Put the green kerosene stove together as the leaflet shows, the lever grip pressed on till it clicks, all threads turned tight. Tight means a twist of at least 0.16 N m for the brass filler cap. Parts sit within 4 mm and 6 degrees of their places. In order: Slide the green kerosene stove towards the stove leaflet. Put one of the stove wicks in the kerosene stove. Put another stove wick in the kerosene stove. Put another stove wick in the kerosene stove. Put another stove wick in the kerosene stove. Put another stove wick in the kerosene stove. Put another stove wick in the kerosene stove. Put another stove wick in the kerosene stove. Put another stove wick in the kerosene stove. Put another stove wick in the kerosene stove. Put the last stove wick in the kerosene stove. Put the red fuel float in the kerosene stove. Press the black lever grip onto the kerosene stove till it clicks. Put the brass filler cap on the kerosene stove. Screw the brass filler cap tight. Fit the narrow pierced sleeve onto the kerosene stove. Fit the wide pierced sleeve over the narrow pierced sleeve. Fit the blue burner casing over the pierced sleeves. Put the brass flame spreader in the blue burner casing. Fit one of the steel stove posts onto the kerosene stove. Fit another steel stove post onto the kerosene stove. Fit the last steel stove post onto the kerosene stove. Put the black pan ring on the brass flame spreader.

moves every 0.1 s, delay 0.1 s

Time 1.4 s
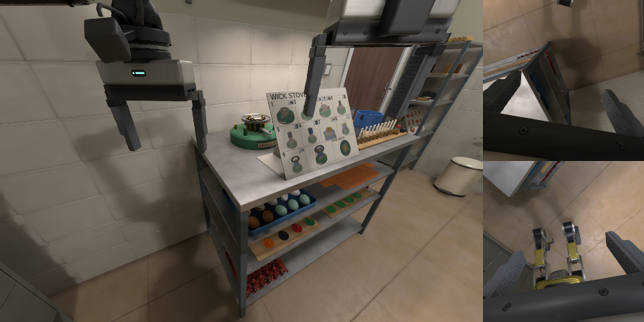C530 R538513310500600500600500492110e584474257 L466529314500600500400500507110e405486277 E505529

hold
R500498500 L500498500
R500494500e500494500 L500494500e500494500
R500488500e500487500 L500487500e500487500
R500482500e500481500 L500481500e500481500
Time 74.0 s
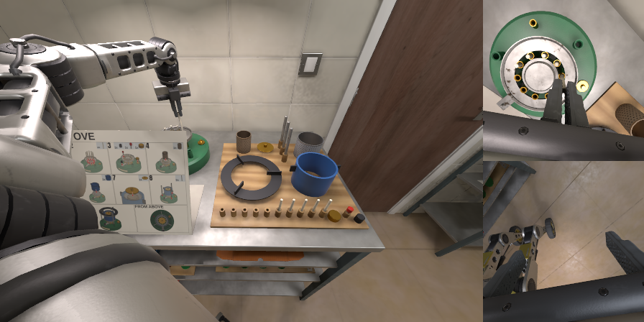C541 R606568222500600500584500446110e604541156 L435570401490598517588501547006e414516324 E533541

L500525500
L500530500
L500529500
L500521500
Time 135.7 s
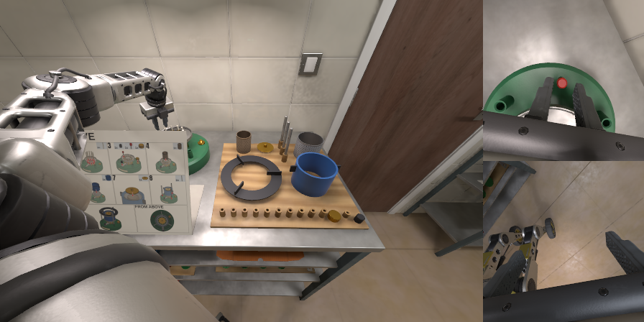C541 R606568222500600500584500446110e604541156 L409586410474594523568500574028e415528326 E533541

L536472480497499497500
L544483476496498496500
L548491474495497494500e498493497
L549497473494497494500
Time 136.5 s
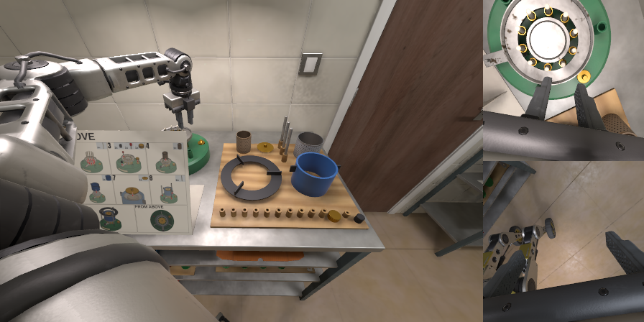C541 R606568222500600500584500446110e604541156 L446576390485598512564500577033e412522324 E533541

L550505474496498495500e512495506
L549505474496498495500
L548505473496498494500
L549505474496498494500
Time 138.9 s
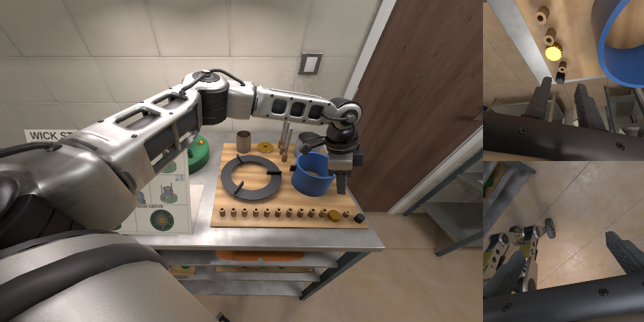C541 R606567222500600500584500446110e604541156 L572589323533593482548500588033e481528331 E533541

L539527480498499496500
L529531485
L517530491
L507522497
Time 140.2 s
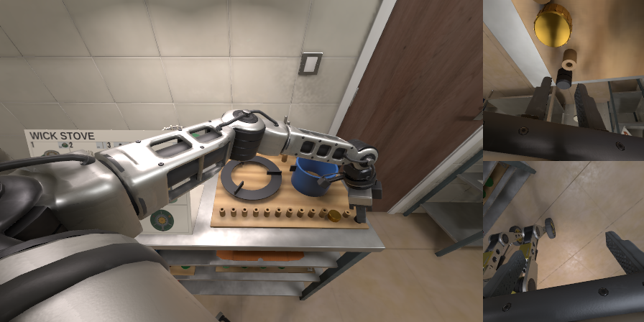C541 R606567222500600500584500446110e604541156 L588610315538590480547500588033e497543320 E533541

hold
hold
L500500500501500501467
hold
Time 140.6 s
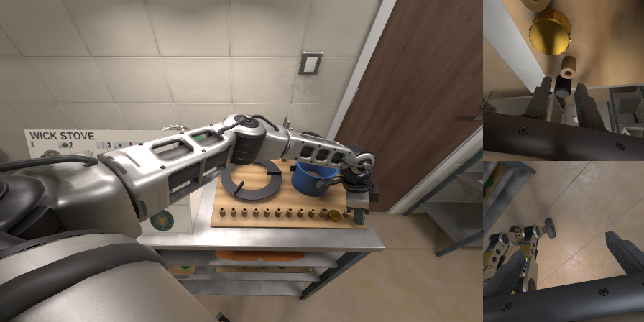C541 R606567222500600500584500446110e604541156 L588612315538591480547500588032e498544320 E533541

L500500500500500500500
hold
L499498500
L496488501
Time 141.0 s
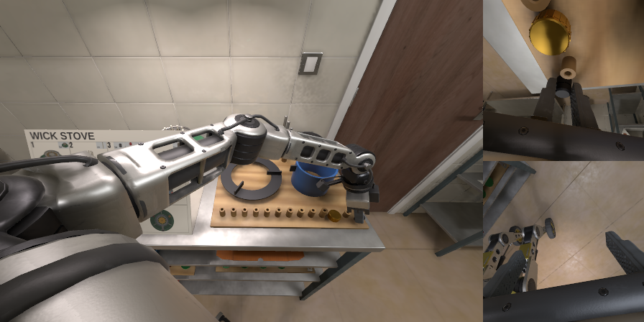C541 R606567222500600500584500446110e604541156 L588612315537591480547500588021e498544319 E533541

L491477503
L479472507500501500500
L467474509500503500500
L463481510500510500500
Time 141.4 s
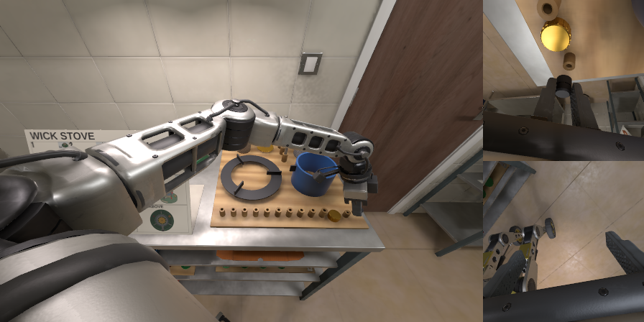C541 R606567222500600500584500446110e604541156 L582603317537591481547499588021e493539324 E533541

L465488508499516500500
L466492508499520501500
L463493509500520501500
L458494511500520500500
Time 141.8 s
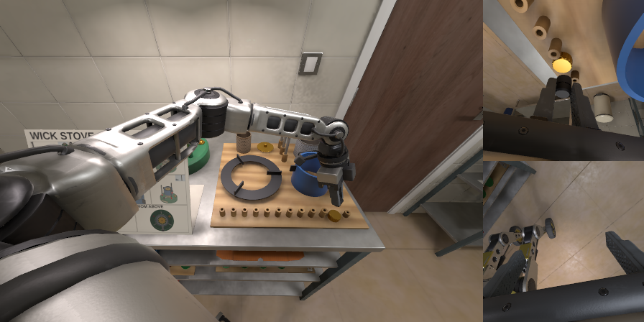C541 R606567222500600500584500446110e604541156 L566598321531591472567500575021e479536331 E533541

L454495512500520500500
L451496513499520500500
L450496513499520500500
L448496514500520501500
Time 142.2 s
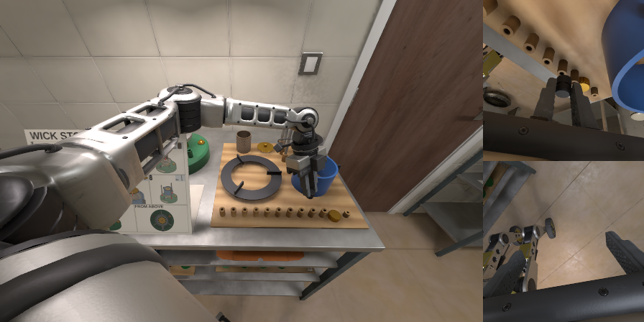C541 R606567222500600500584500446110e604541156 L546595326523590464585500552021e465535335 E533541

L447497515500520501500
L448496515500520500500
L447497515500520500500
L447496515500520500500
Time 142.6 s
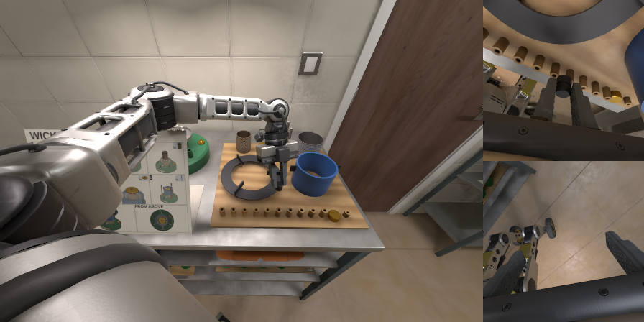C541 R606567222500600500584500446110e604541156 L524594332511591459597500525021e450535336 E533541

L447496515500519501500
L448496516500515501500
L447497516500511500500e467493493
L446497516500507500500
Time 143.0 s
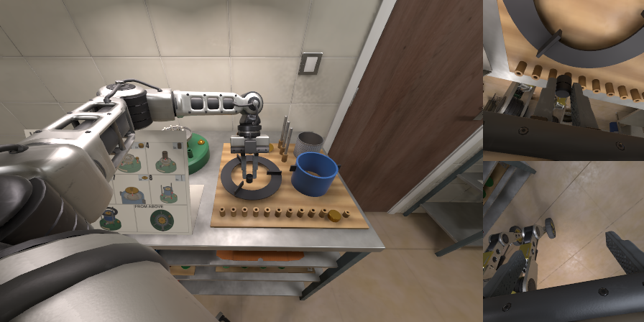C541 R606567222500600500584500446110e604541156 L501592339500591458600500501021e437534335 E533541

L446496516
L447496516500502501500
L447496516500503501500
L447497517
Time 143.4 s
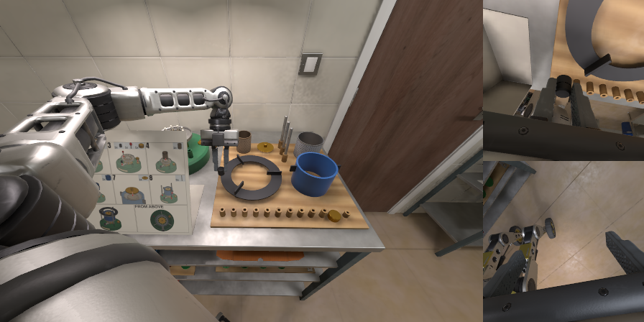C541 R606568222500600500584500446110e604541156 L478591346498591458600500495021e422532329 E533541

L447497517500502500500
L446496516500503500500
L446496516
L447497517500503500500
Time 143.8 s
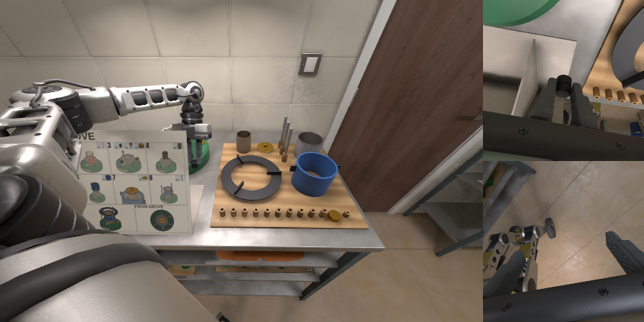C541 R606568222500600500584500446110e604541156 L455589353497591458600500492021e410531323 E533541

L447497516500503500500
L447498516500503501500
L449498516501503501500
L458500513
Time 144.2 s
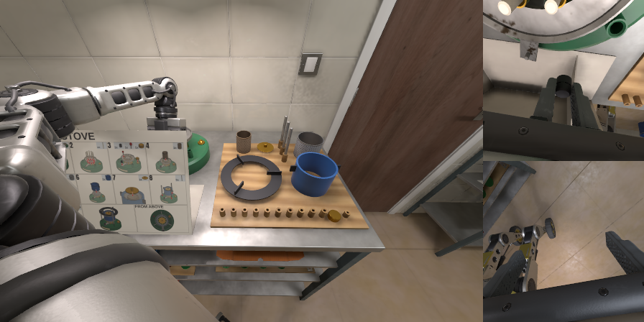C541 R606568222500600500584500446110e604541156 L432588359495590458599500488021e404531318 E533541

L469502509
L483502505
hold
hold
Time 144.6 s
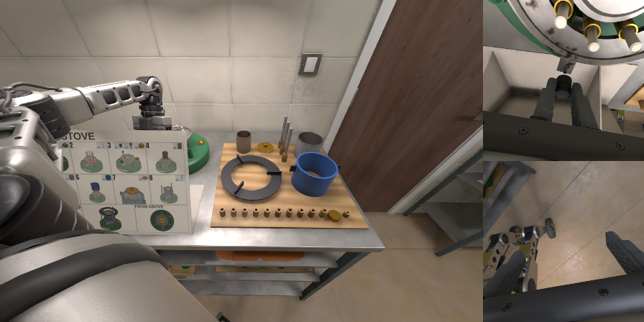C541 R606568222500600500584500446110e604541156 L421588363494591458599500487021e403531317 E533541

hold
L500500500
L500501500
L500506501
L500512501
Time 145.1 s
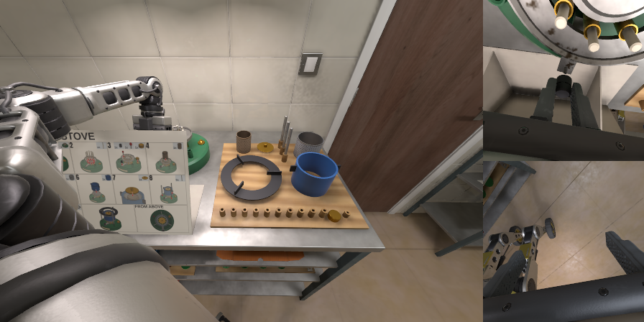C541 R606568222500600500584500446110e604541156 L421588363494591459599500487021e403531317 E533541

L500513500
L500511500
L500509499
L500509499
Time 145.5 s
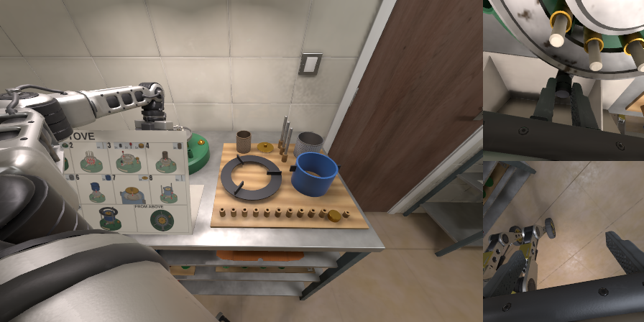C541 R606568222500600500584500446110e604541156 L421593363494591458599500487021e403532318 E533541

L500509499
L500512498e500499502
L500513498
hold
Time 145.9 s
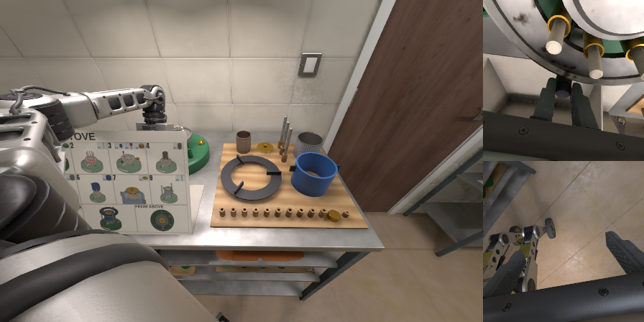C541 R606568222500600500584500446110e604541156 L421595363494591459599500487021e404532318 E533541

hold
L500508499
L500504499
L500500500
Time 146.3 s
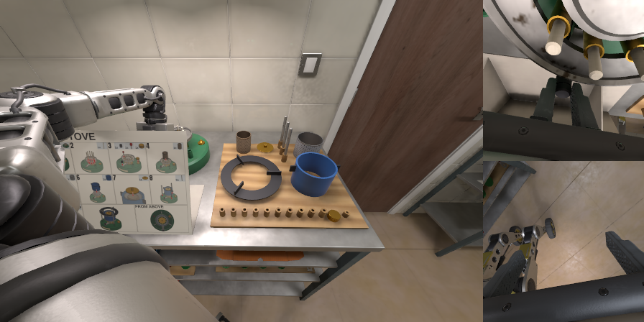C541 R606568222500600500584500446110e604541156 L421595363494591458599501487021e404532319 E533541

L500498500
L500497500
hold
hold
L500497500500500500512
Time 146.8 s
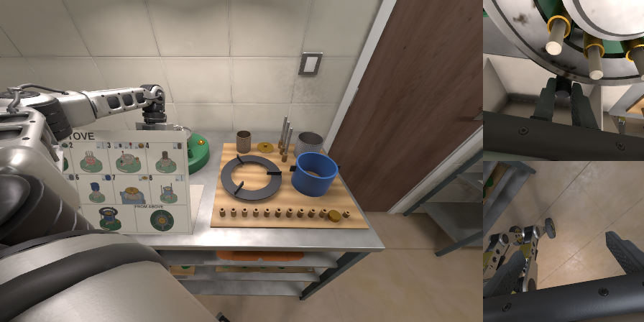C541 R606567222500600500584500446110e604541156 L421594363494591459599500487021e404532317 E533541

hold
hold
hold
L500495500
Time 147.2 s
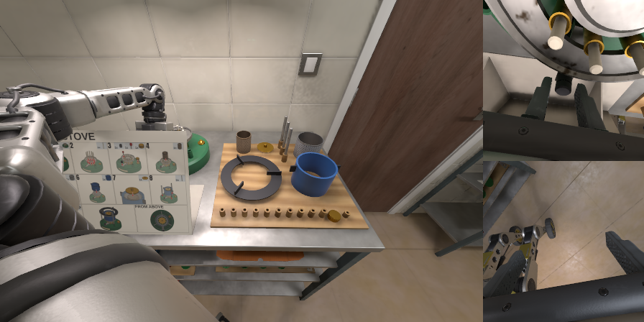C541 R606568222500600500584500446110e604541156 L421594363494591459599500487033e403532318 E533541

L500483500
L510476499
L527478497
L541485495501503499500
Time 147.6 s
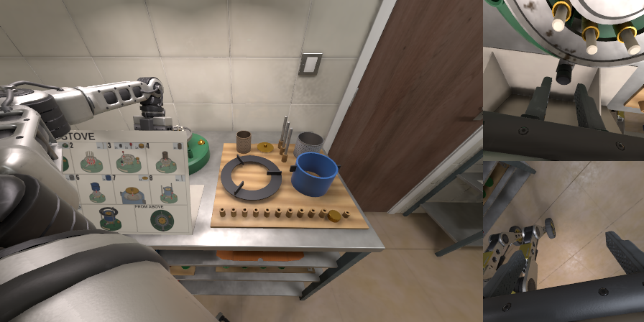C541 R606568222500600500584500446110e604541156 L423588363494591459599500487033e403531317 E533541

L547493495504509499500
L549500495506513499500
L551504495506513498500
L552506495505512498511
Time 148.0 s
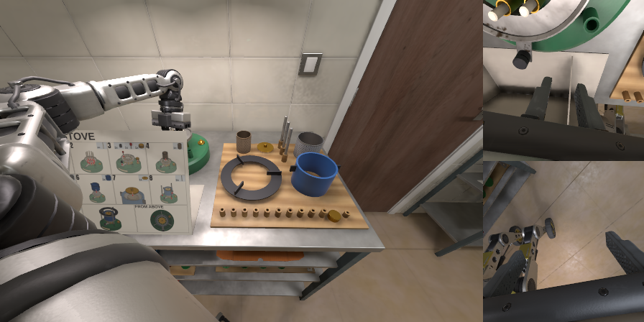C541 R606568222500600500584500446110e604541156 L442584361491593464597500476033e407530320 E533541

Re500499500 L551507494505511498500e520497514
L551507494505511497500
L551507493505510497500
L552508492505510497500
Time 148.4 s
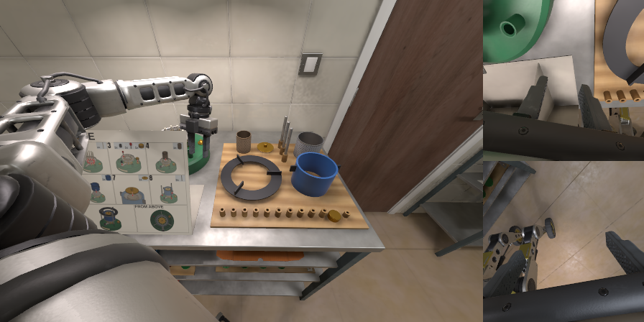C541 R606568222500600500584500446110e604541156 L463587359488596474591500459044e415529326 E533541

L552508491504510497500
L551507490504510497500
L550507488504510497500
L550508486504510497500
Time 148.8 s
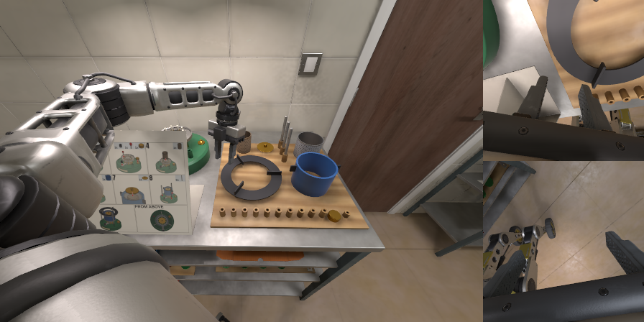C541 R606568222500600500584500446110e604541156 L486590355488598482584500446044e428530332 E533541

L550508485504510497500
L549507484504510496500e535499507
L549507482504510496500
L548506481504510496500
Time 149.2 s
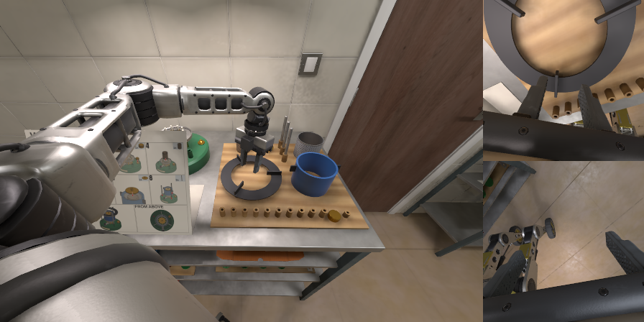C541 R606567222500600500584500446110e604541156 L507593348490599489575500434044e443531336 E533541

L548506480504510496500
L548507479503510496500
L547507477503510496500
L547507476503510496500
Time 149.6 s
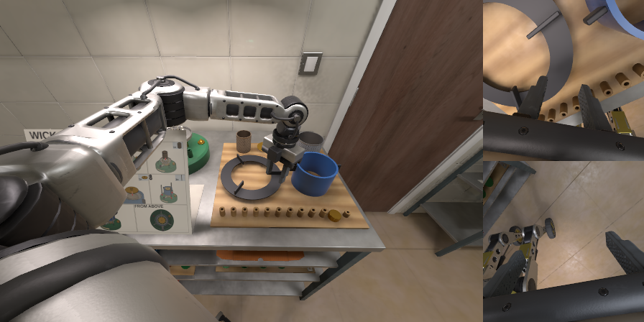C541 R606567222500600500584500446110e604541156 L528595340494600496564500424044e459532336 E533541

L546507475503510495500
L547508475503511494500
L546508476503513494500
L545510476503513494500
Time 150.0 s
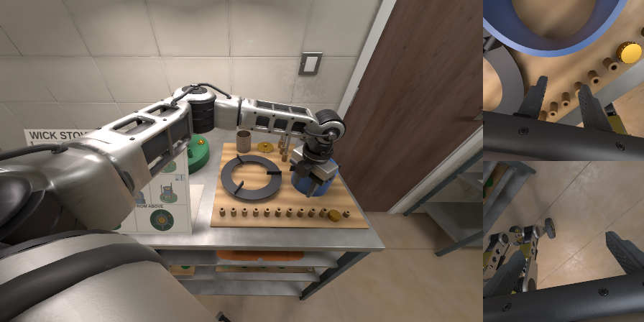C541 R606567222500600500584500446110e604541156 L548599329501600500552500415044e476535333 E533541

L544511476503510495500
L537513480502506497500
L528515485
L516512491500501499500
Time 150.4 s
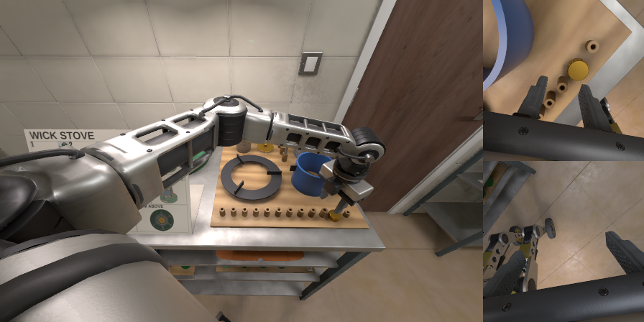C541 R606567222500600500584500446110e604541156 L566603320507600503539500408044e491538326 E533541

L507506496
hold
hold
hold
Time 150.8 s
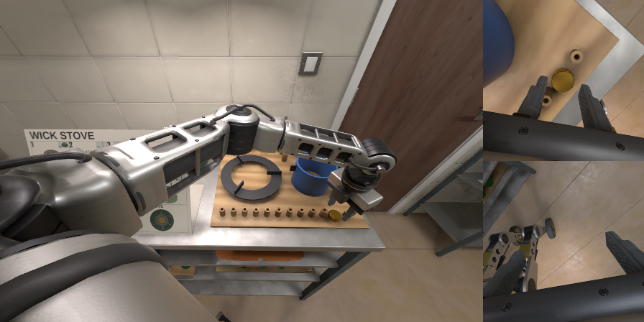C541 R606567222500600500584500446110e604541156 L570607317508600503538500407044e495540322 E533541

L500506501
L500513501
L500516500
L500513500
L500508500
